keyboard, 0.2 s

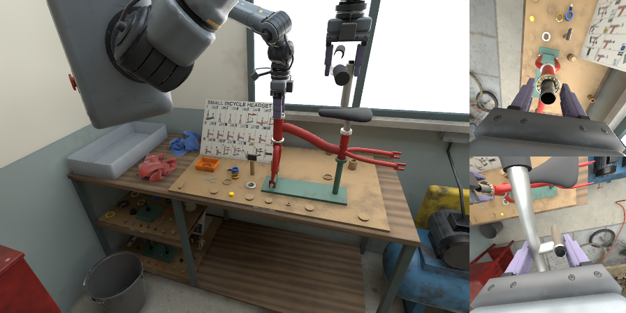R 274 159 695, 0 100 0, 95 -1 -33, 61. L 144 341 899, 0 100 0, 32 0 95, 52. Base. Camera 698, -3 50 86, 100 6 0

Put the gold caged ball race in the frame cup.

R> x10 L> r6
